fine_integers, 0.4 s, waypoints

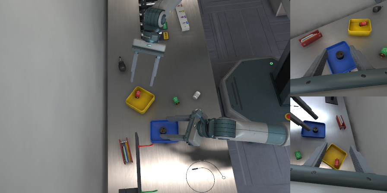R 758 277 157, 31 67 -68, 95 -24 19, 70. L 675 453 61, 77 -33 -55, -39 -92 0, 70. Camera 688 934 1187, 5 -49 -87, -99 6 -9
75830,27727,15709,-19856,-16832,-10336,7050,67541,45287,6076,25558,-5272,13802,7028

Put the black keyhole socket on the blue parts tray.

75817,27784,15816,-19875,-16941,-10392,7050,65395,46217,10876,25486,-5385,13765,8044
